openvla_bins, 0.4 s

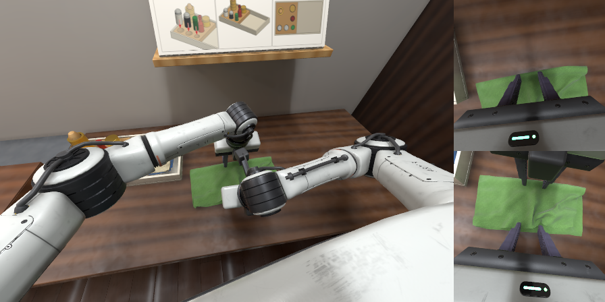R 45 141 519, -6 28 96, 99 -12 9, 46. L 23 42 608, -4 45 89, 99 -12 10, 47. Base. Head -19 49. Camera 1305, 0 -66 -75

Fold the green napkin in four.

128 129 131 127 127 129 93 128 130 133 129 127 129 91 128 128 128 128 128
